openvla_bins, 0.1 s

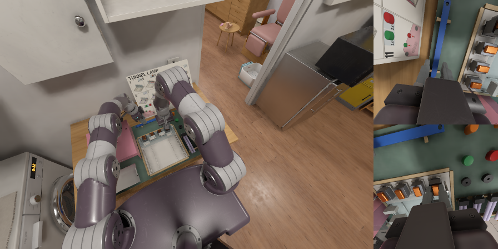R -127 16 888, 1 55 83, 89 -38 24, 17. L -285 -29 927, 23 43 87, 45 75 -48, 30. Base. Camera 829, 0 -54 -84

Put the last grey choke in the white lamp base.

128 127 129 128 128 128 0 128 128 128 128 128 128 83 128 128 128
